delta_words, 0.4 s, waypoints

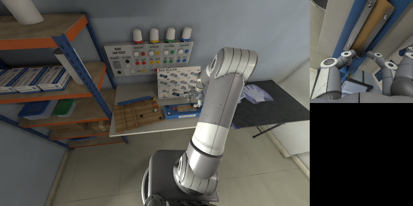R 332 737 571, 0 100 0, -57 0 82, 30, tips 0 -28 176, 30 124 157, 0 26 178, -30 121 160. Base. Camera 1683, 0 79 61, 100 0 0

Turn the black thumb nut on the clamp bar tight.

R right 1 ccw 18 close 9t500504500i500500500m500495500r500504496 B500500500
